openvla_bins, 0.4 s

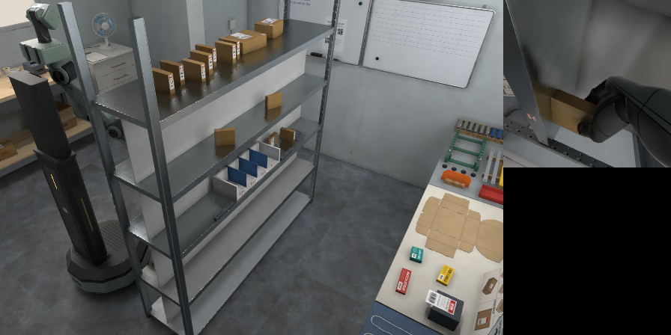R -535 158 2100, -55 72 -42, 82 34 -47, 22, tips 20 35 148, 31 76 150, 8 76 149, -13 48 74. Base. Camera 1440, 1 -81 -58

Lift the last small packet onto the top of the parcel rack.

113 105 122 128 128 128 16 128 128 128 128 128 128 128 128 128 128 129 126 128 128 128
